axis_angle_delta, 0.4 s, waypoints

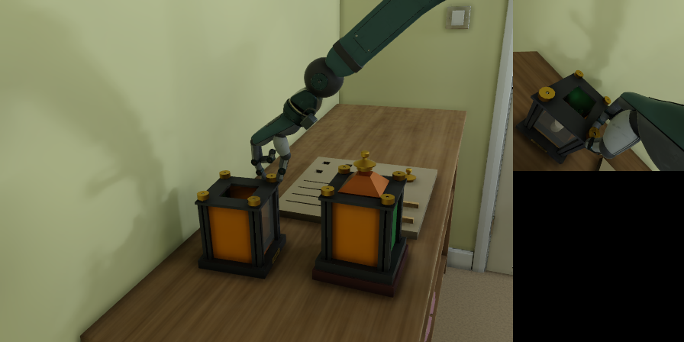R 559 -431 954, 0 1 -100, 74 -67 0, 9, tips 14 29 125, 17 61 125, 7 44 69. Base. Camera 910 433 1353, -32 -87 -38, -93 37 -6

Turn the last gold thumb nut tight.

position: -0.1 0.0 0.0; rotation: -0.95 -0.31 -0.03 0.6; gripper: 1.6; thumb: -0.4 -0.4 -0.1; index: 0.5 0.5 -0.1; middle: 0.0 0.0 -0.1
base: 0.0 0.0 0.0
